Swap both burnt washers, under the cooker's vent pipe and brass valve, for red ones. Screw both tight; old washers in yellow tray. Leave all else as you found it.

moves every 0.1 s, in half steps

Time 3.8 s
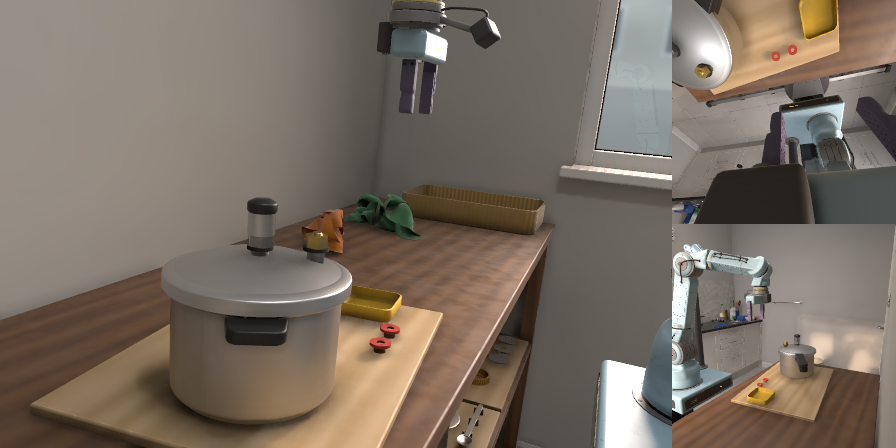C512 R523504439501600499542500591072e603447431

R500500500500500500472
R494502495
R485506486501498502500
R468514469
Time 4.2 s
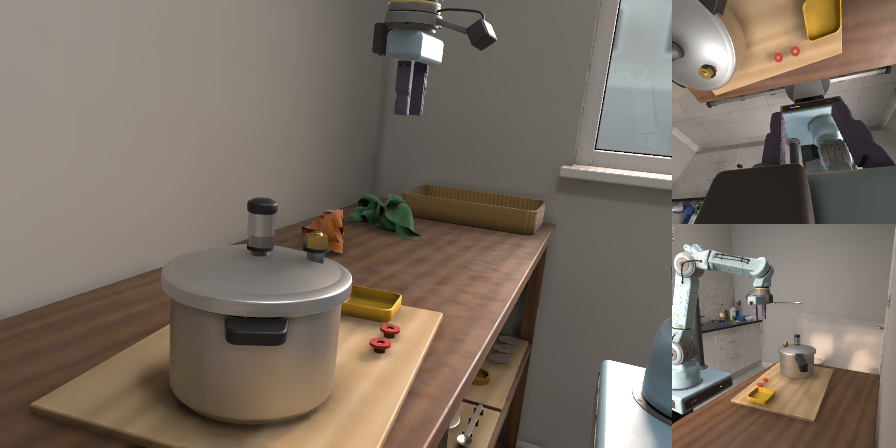C512 R520505437500600500541500591044e602447431

R453522450501496502500
R439528438500496500500
R432530431500496500500
R428532429498496501500
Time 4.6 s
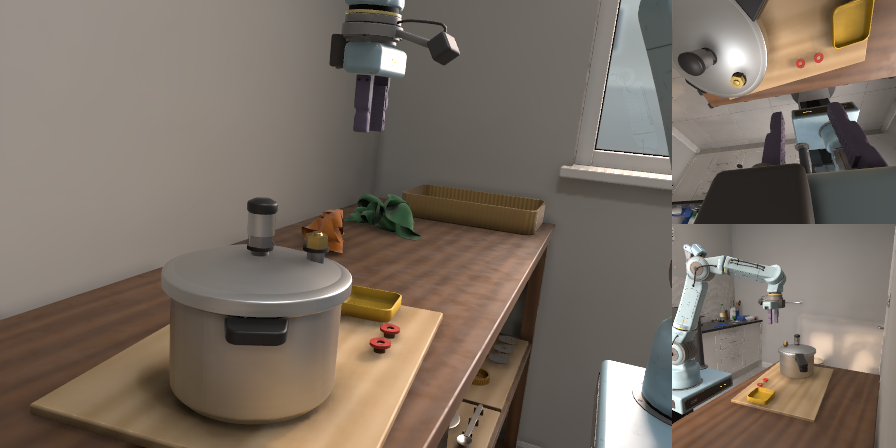C512 R507511423500600500538500592044e590451430

R428534426498494501500
R428534426
R428536426500496500500
R433536432500496500500
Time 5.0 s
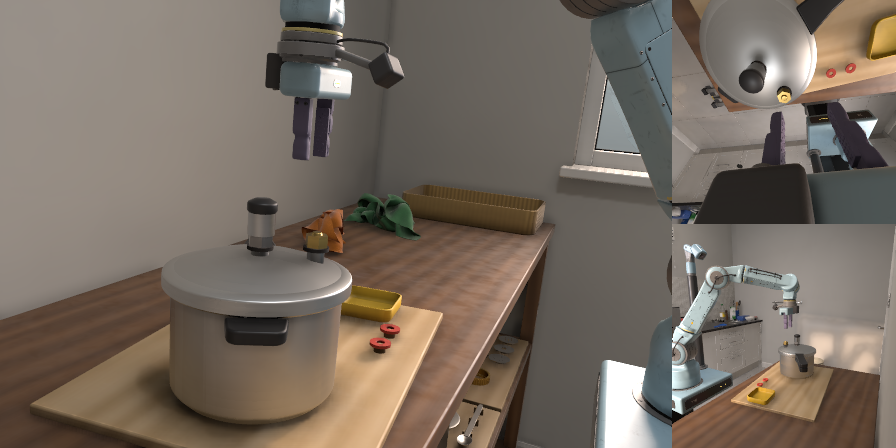C512 R491519407501600500535500594044e572459426

R438534436498496501500
R451530451500496503500
R471522469501496502500
R487512485
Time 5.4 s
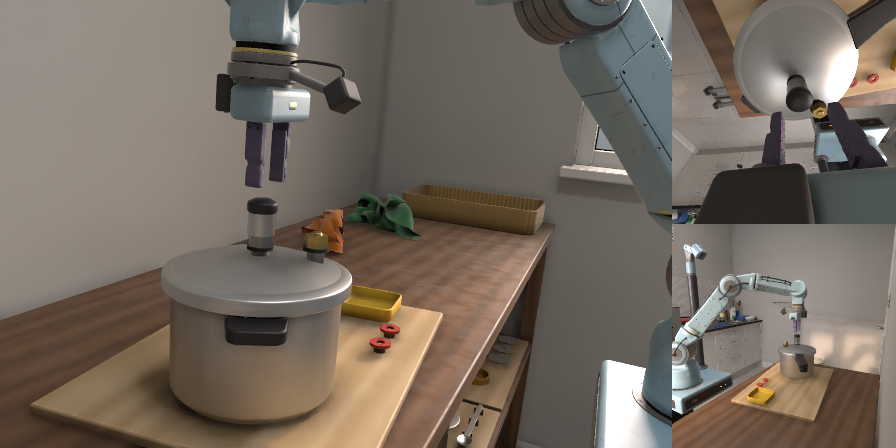C512 R482525398500600500532500595044e561468420

hold
hold
hold
hold
R501508502
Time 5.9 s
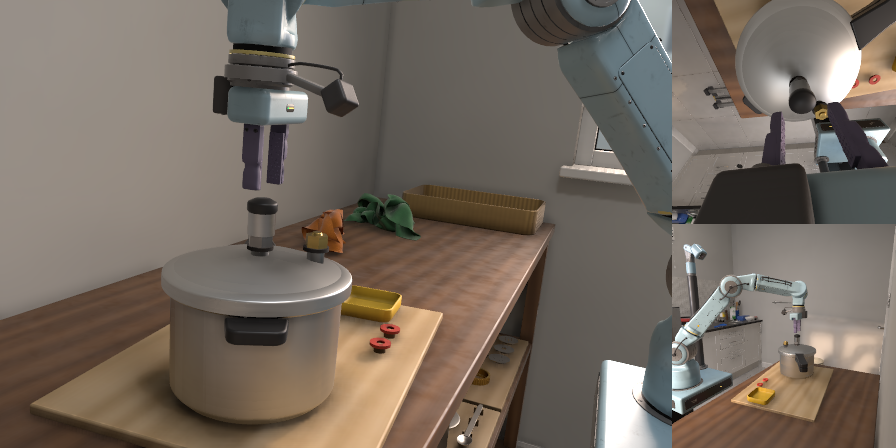C512 R482525398500600500532500595044e560468420

R502516503
R502526503
R501530502
R500528500
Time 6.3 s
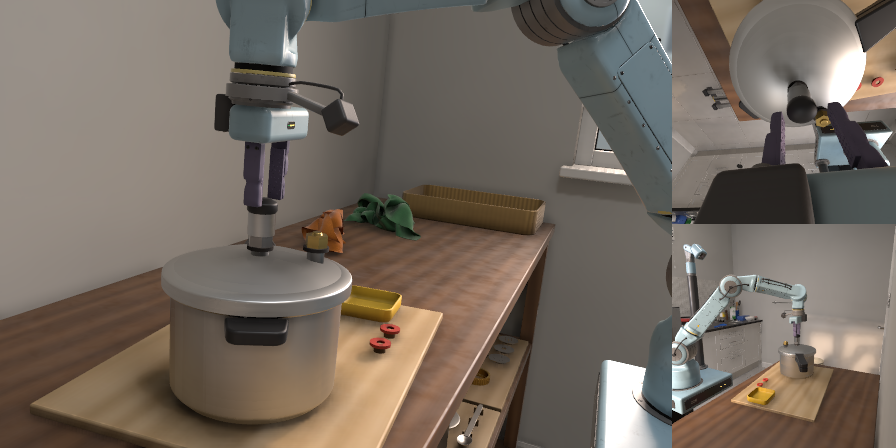C512 R482530398500600500532500595044e560468421

R498518501
R501510504
R502504506
hold
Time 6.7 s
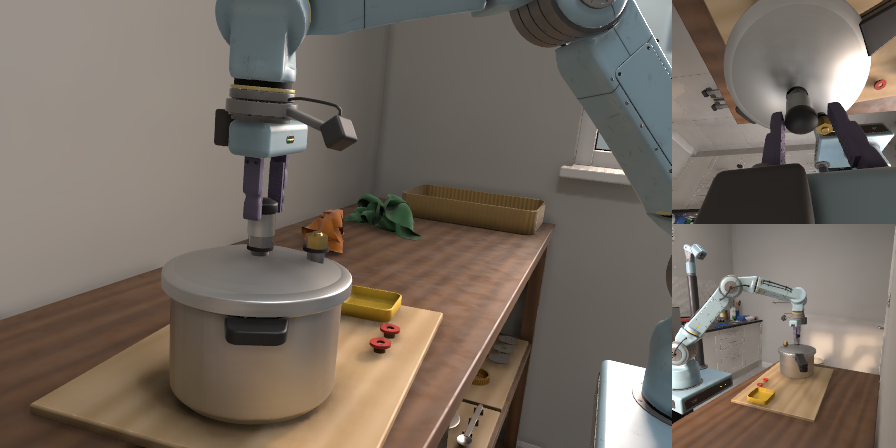C512 R482533399500600500532500595044e560468421

hold
hold
R500500500499500498482
hold
hold
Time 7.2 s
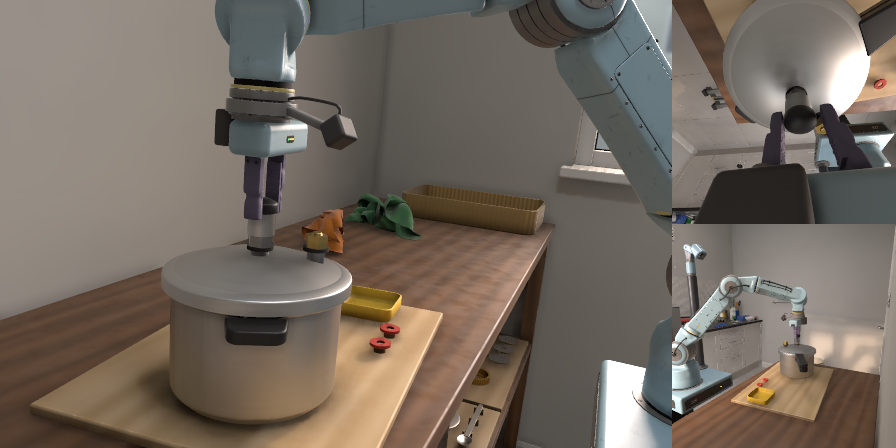C512 R482533399501600500532500595032e560468421

hold
hold
R500500500500500500493
hold
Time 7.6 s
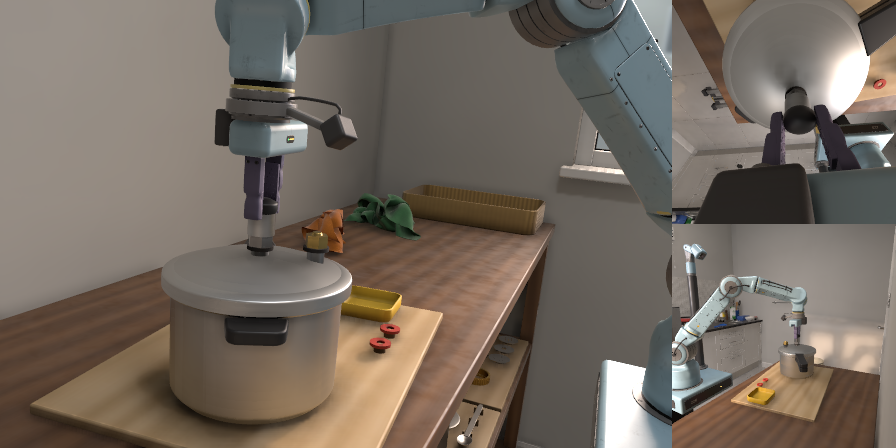C512 R482533399501600500532500595030e560468421

R500500500500500500504
hold
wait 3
R500496500
R500494500
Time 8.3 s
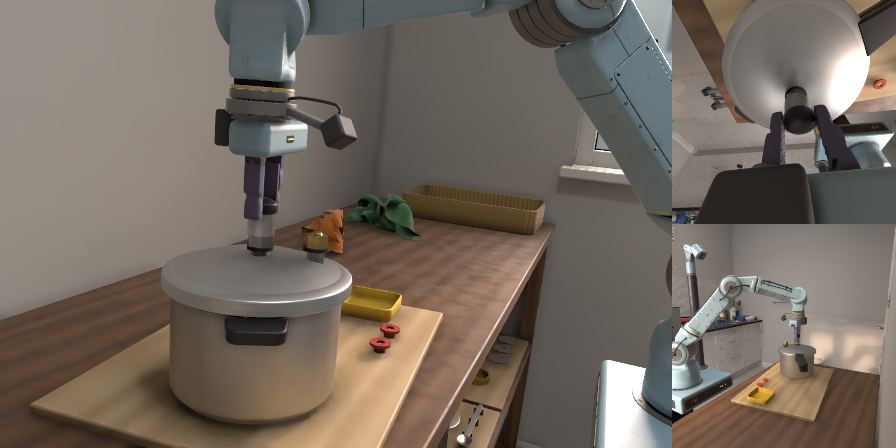C512 R482533399501600500532500595030e560468421

R500490500
R500486500
R500492500
hold
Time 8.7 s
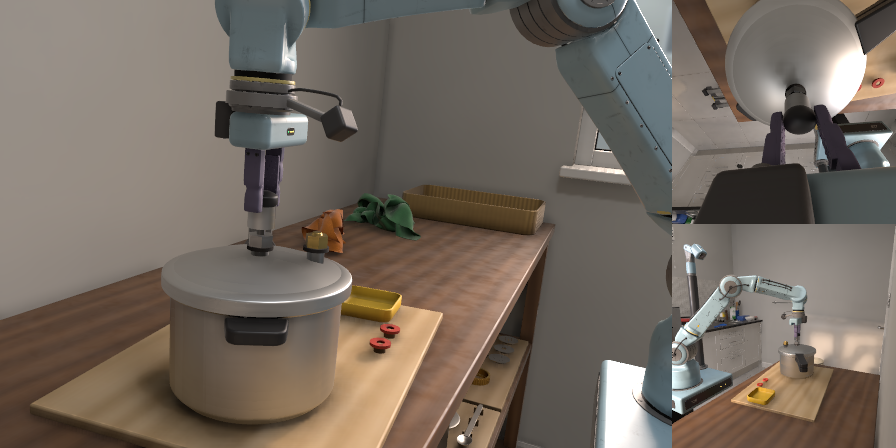C512 R482531399500600500532500595030e560468421

hold
hold
R500494500
R500484500
R500474500
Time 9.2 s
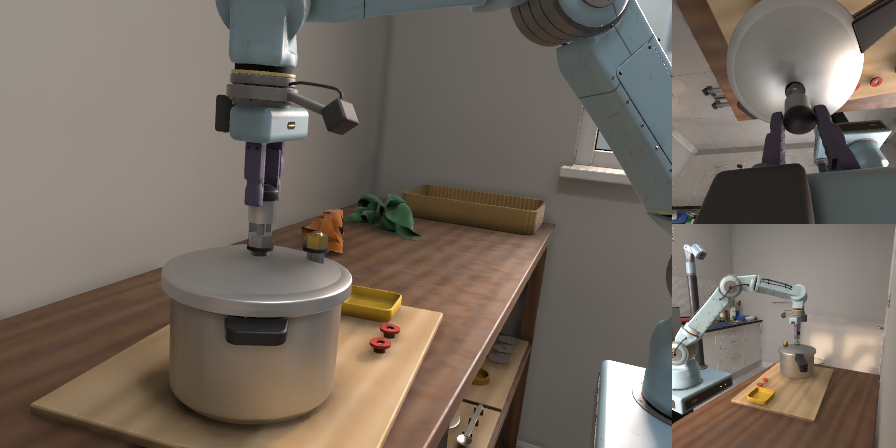C512 R482529399501600500532500595030e560468421

R502466503
R511460522
R521462547
R529488573
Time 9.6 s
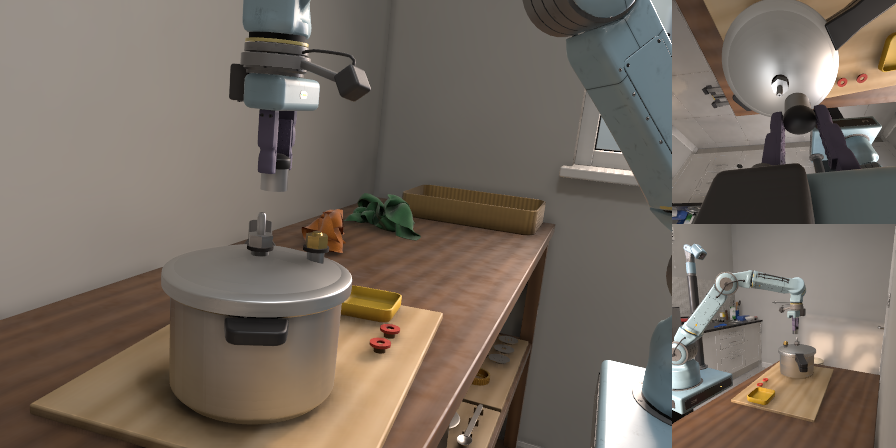C512 R485521406500600500532500595030e564465423

R535518588
R536542590
R537556584
R531566576
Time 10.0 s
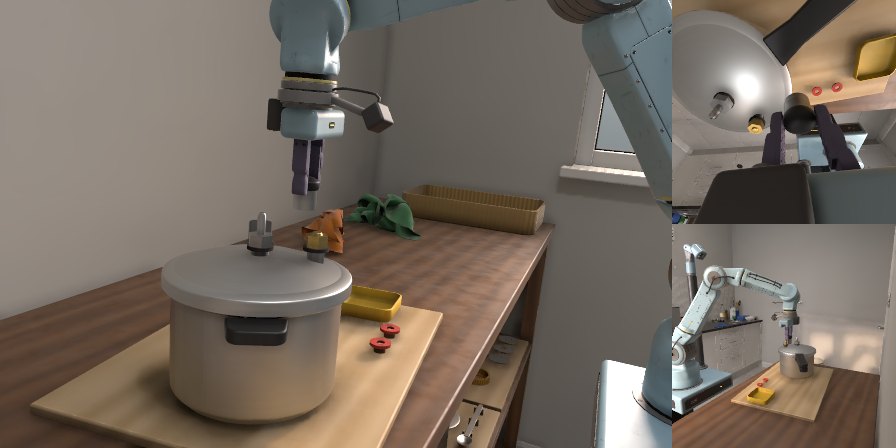C512 R493532425500600499532500595030e571460431

R528574571
R526582562
R524588554
R518594546
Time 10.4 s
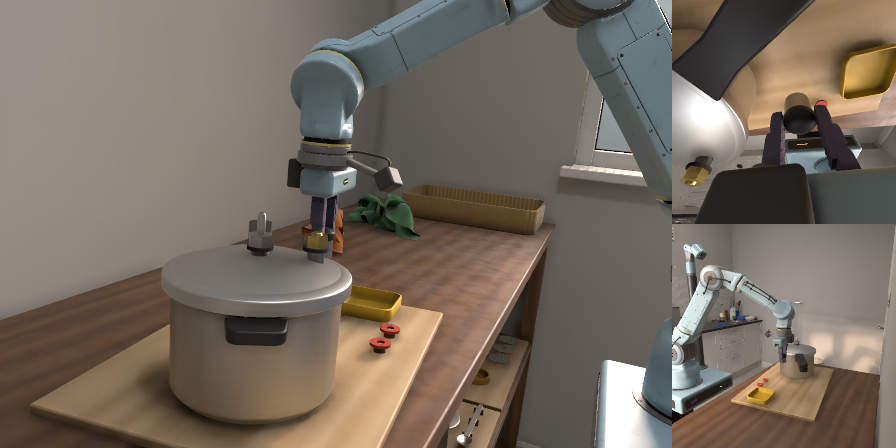C512 R499550438500600499532500595030e571461438

R515596538
R511594526
R507588517
R503566508
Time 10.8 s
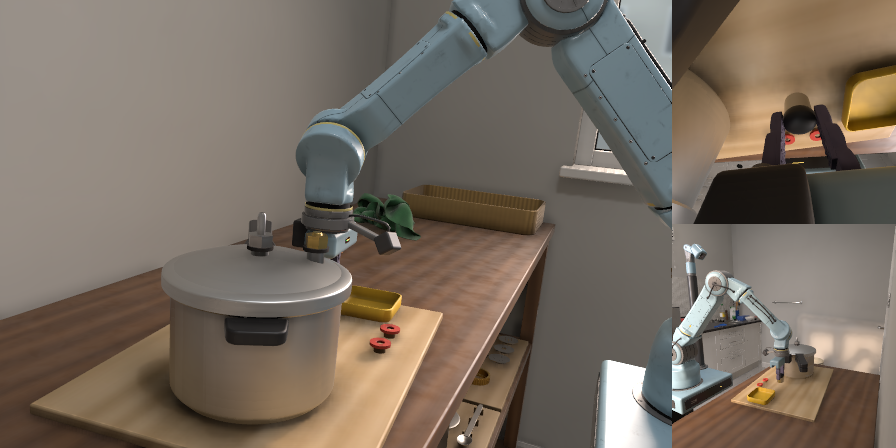C512 R501570443501600499532500595030e564466442

R501538502501500502500
R502516499
hold
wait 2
R500504500
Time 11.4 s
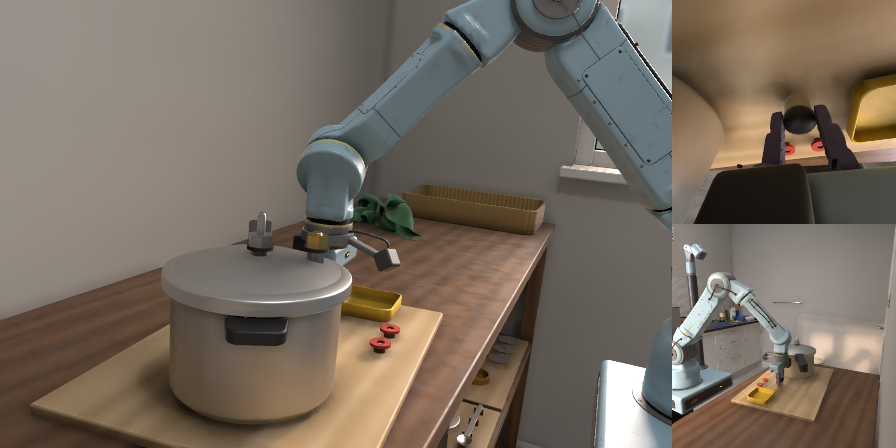C512 R501574443500600500532500595030e562468442

R500508500
R500510500
R500510500
R500508500
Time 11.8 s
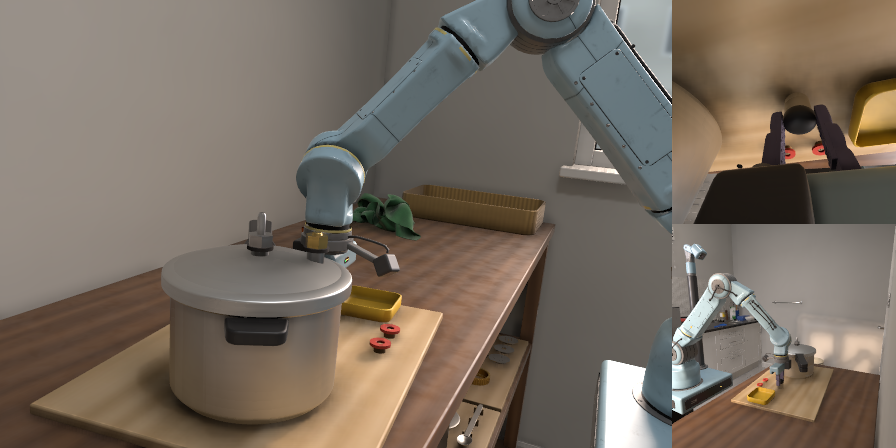C512 R501576443500600500532500595030e561469442

R500508500
R500500500
hold
hold
hold
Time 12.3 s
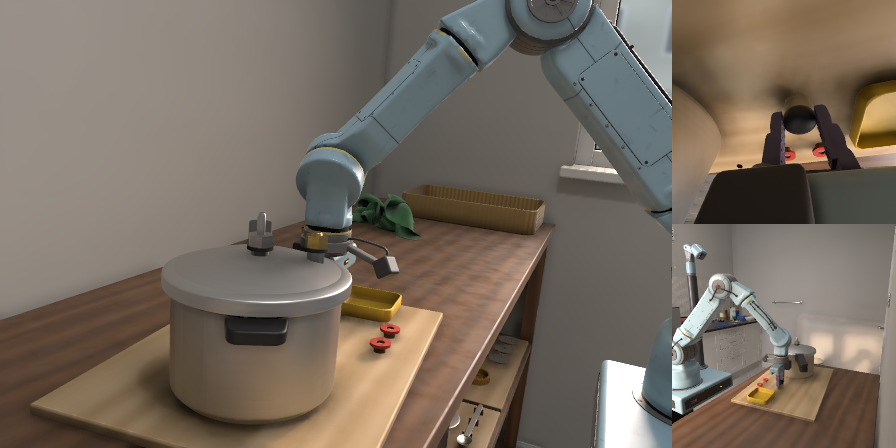C512 R501576443500600500532500595030e561469442

hold
hold
R500500500500500500513
hold
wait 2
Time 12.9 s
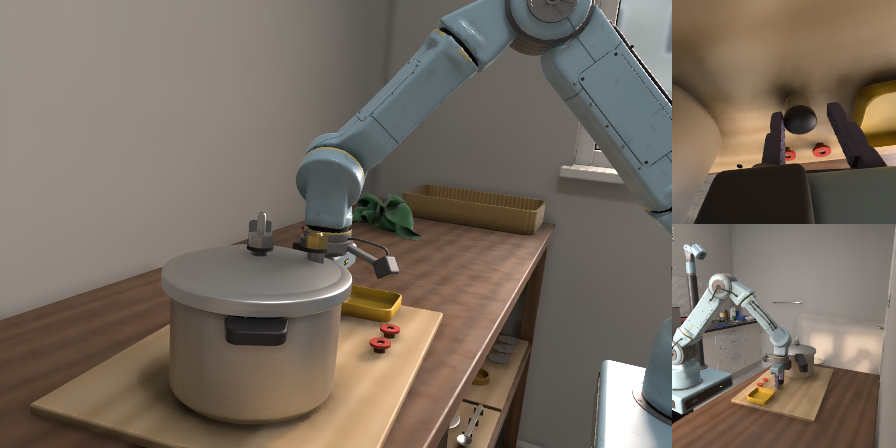C512 R501576443500600500532500595043e561469442

hold
hold
R500498497500500500496
R498496494
R498490494
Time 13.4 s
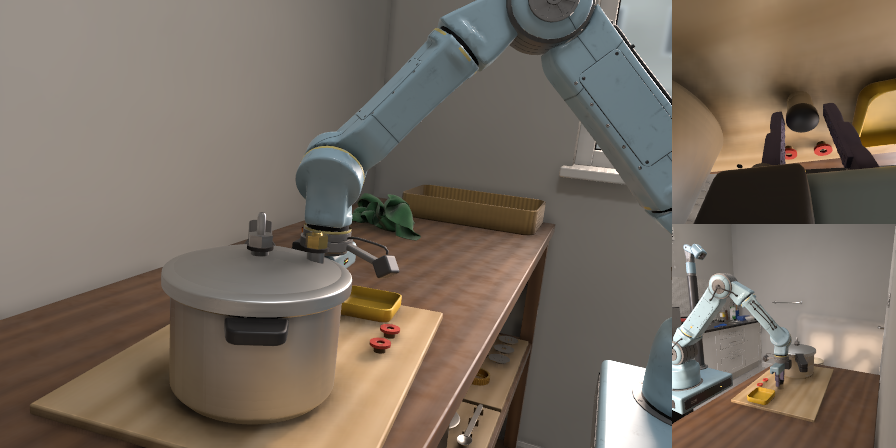C512 R501576442500600500532500595039e561469442

R499484498
R500474500
R500466500500504500500
R499446498500520500500
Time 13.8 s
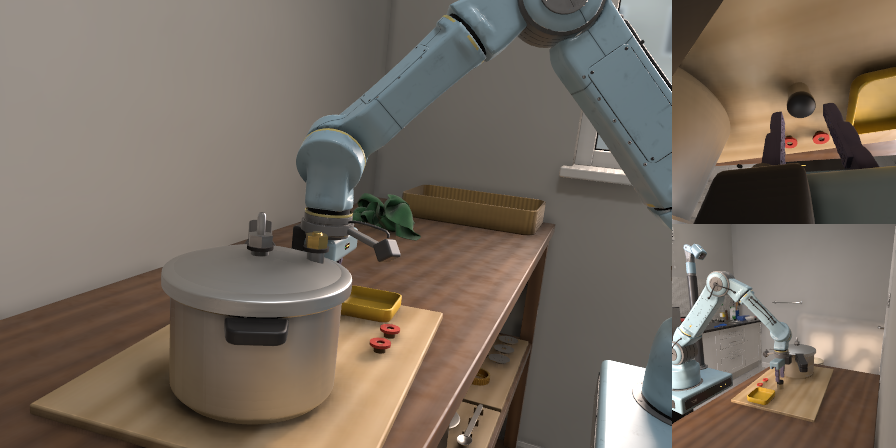C512 R501569442500600500535500594040e563467441

R497428495500540500500
R494412487500562500500
R488406476498580501500
R482408464497588500500
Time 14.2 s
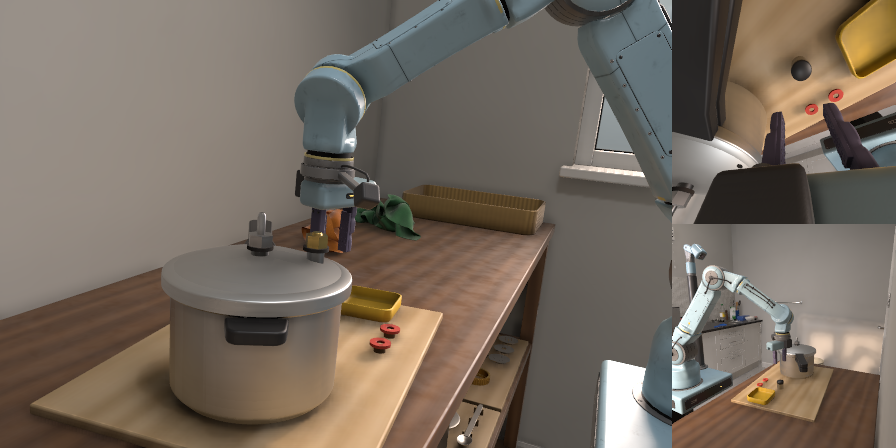C512 R499550439499600500577501564040e570461435

R474414452499588498500
R467424440500590500500
R463434430498590501500
R458448422498590501500
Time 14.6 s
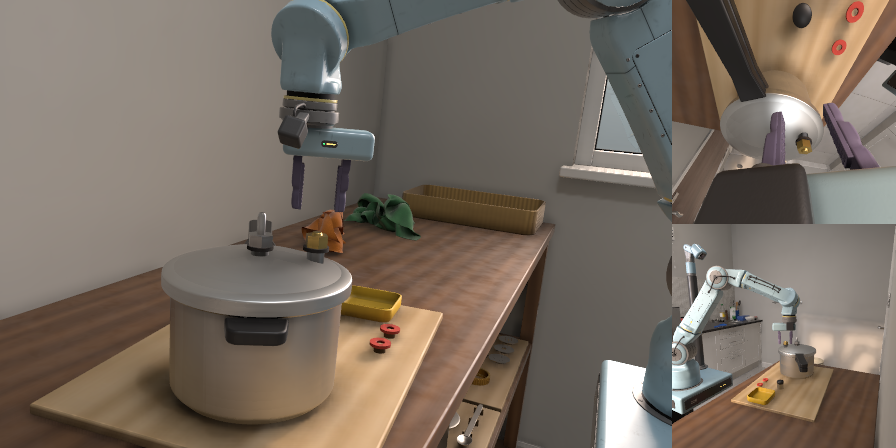C512 R491533425500600500600500501040e571460425

R454462417500590500500
R456478416499590498500
R462490424498586501500
R472502446498570501500
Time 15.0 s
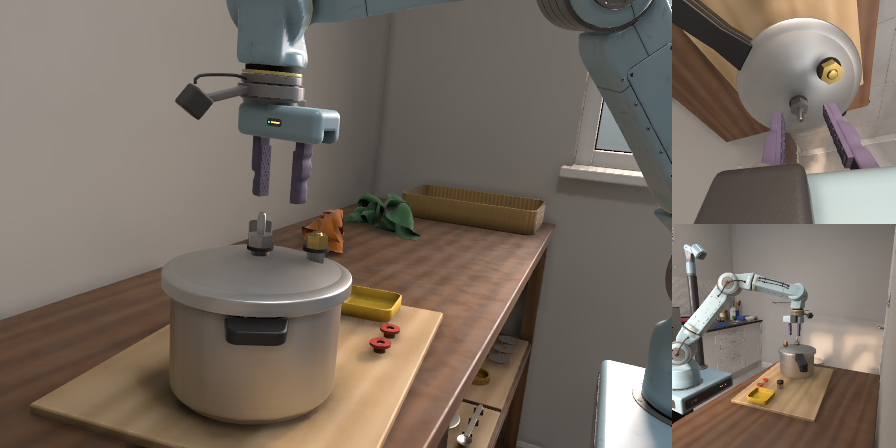C512 R482529408500600500580500440040e564466413

R484506470498550501500
R492506489500526500500
hold
hold
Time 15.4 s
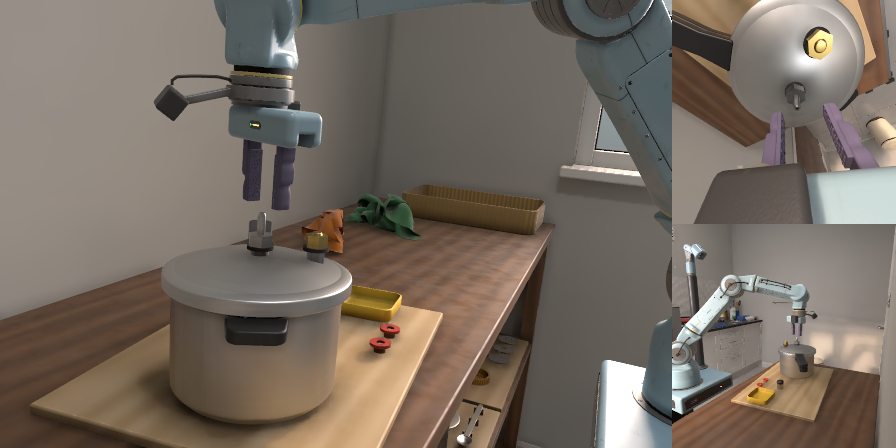C512 R481530406500600500568500427040e562468410

hold
R500510500498500501500
R500522500
R498534501
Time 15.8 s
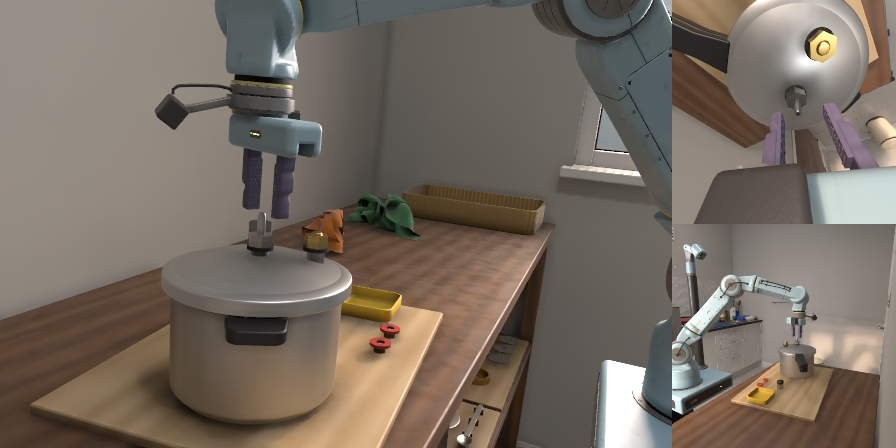C512 R481533406500600500568500427040e562468410

R498540501500502500500
R500536500
R502526499
R502512496
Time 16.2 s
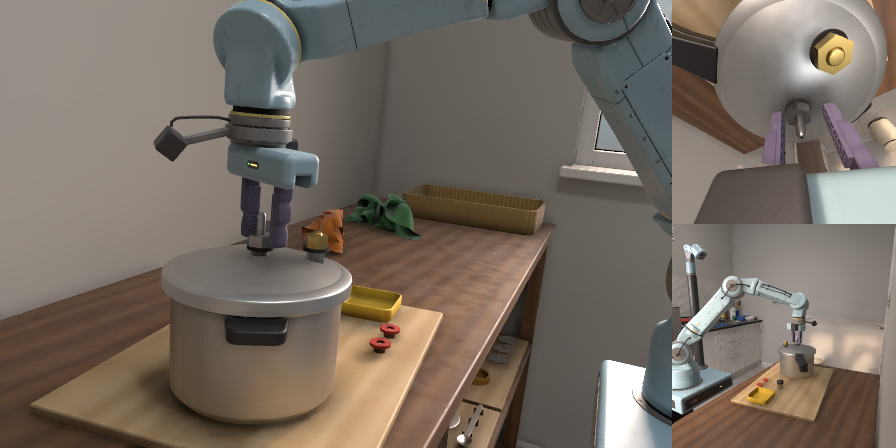C512 R481540406500600500567500426040e560470409

R504504495
hold
hold
hold
R500500500500500500460
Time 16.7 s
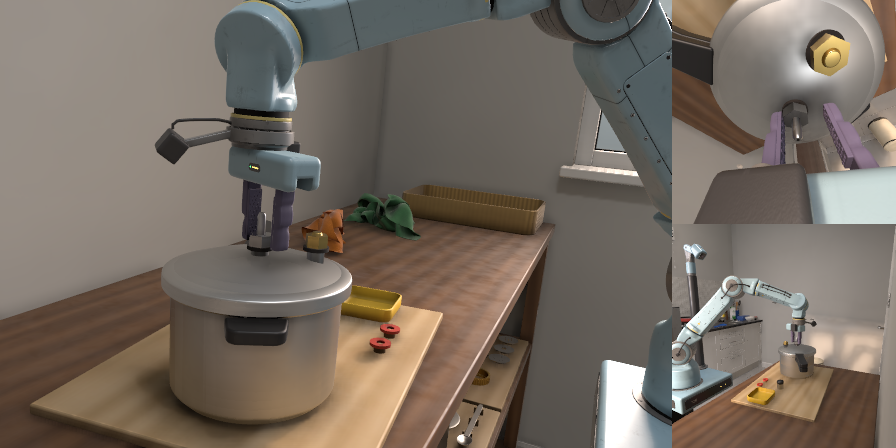C512 R482540405500600500567500426040e561469409

hold
hold
hold
hold
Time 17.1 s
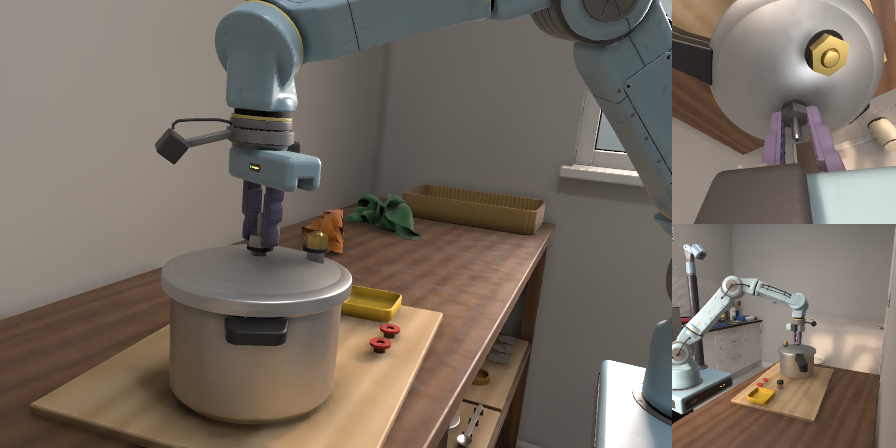C512 R482540405500600500567500426022e561469409

hold
R498500501501486502500
R499504498503462500500
R497504495503436500500
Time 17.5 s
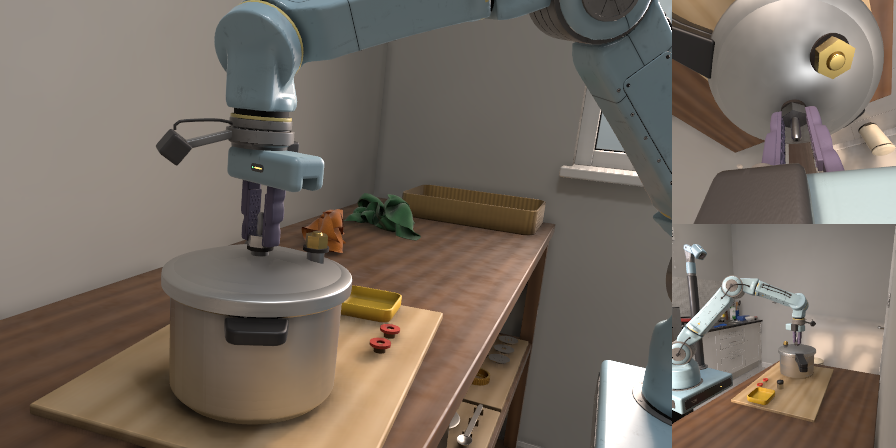C512 R481540405500600500577500436022e561469410

R495504493503410500500
R497504492503394500500
R499504491503390500500
R500502490503390500500
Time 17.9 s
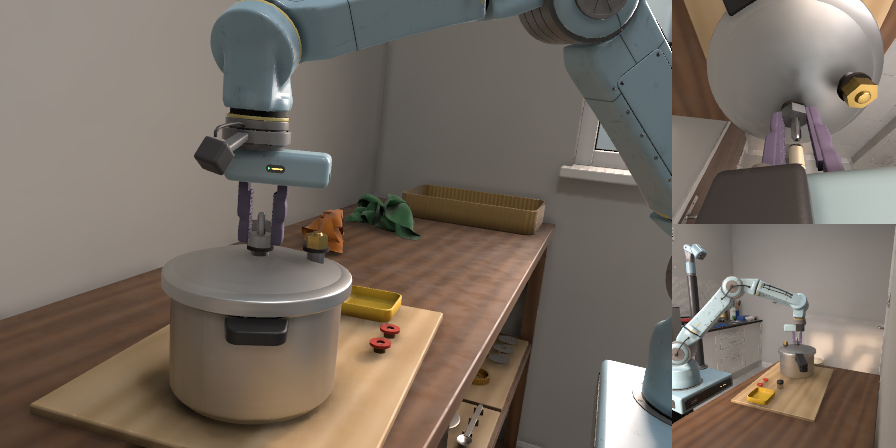C512 R481540403500600499600500504022e559470414

R501502492503388500500
R504500492503388500500
R505500494503390500500e500498527
R507500495501390502500
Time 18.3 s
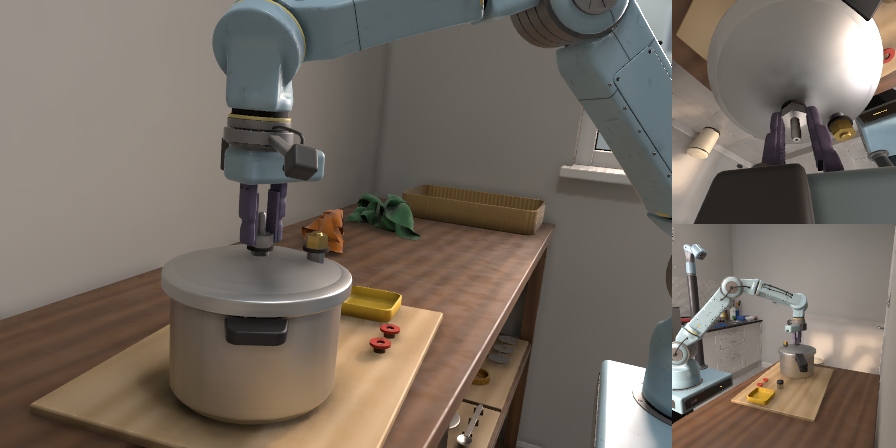C512 R482540401501600499563500578022e559469419

R508500497501392502500
R509502499501390502500
R508502501501390502500
R507502503501388502500
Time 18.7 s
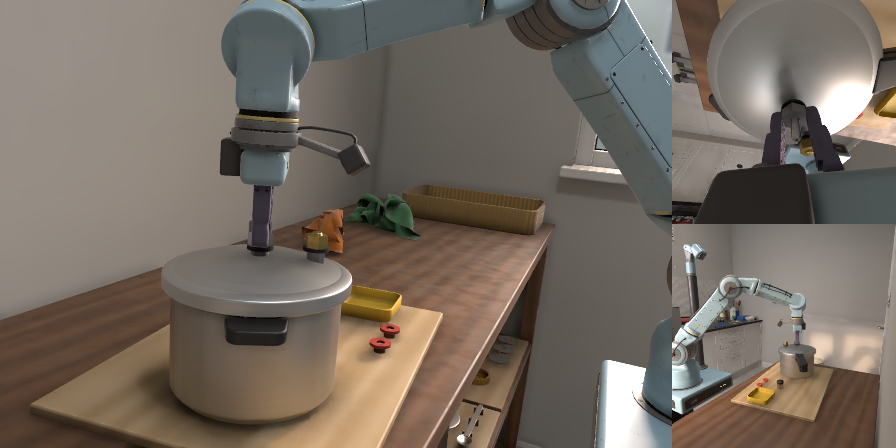C512 R484540400501600499485501599022e559469425

R508502504501392502500
R506502505502394503500
R505502507501394502500
R503502508501394502500
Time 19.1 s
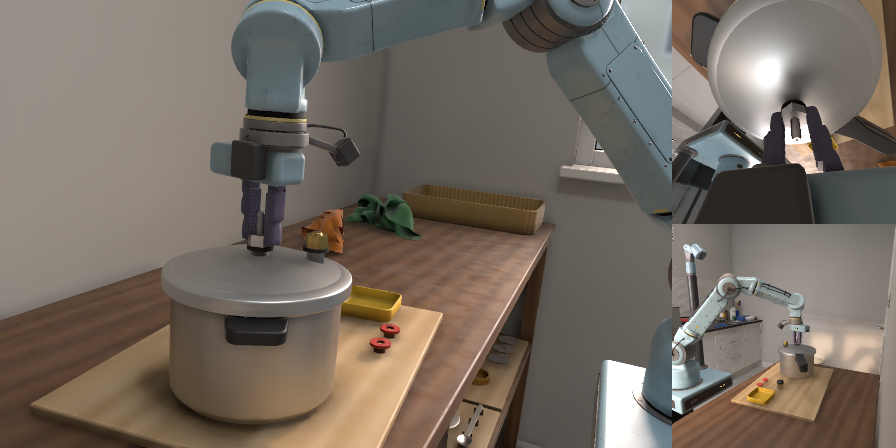C512 R486540401501600500418501557022e559469430

R501502509501396502500
R500502510501394502500
R499502508501396502500
R496502508501398502500
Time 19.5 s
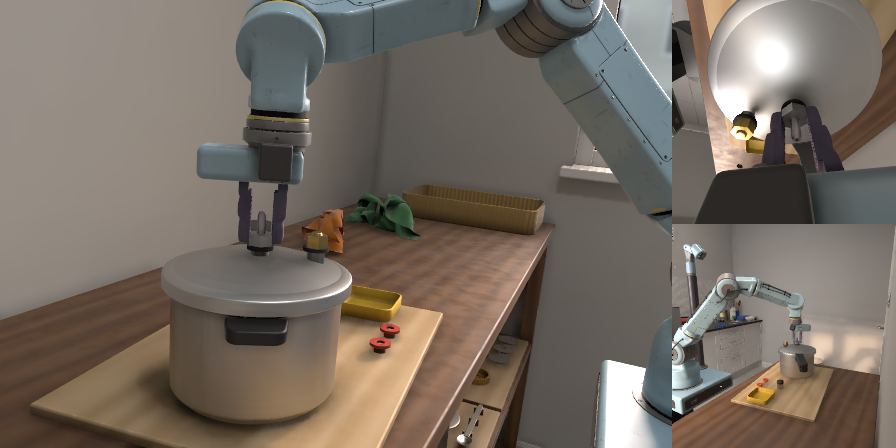C512 R486540403501600500402501481022e559470435

R496502508501404502500e491512529
R495502506501418502500
R495502503501436502500
R497502502500466500500
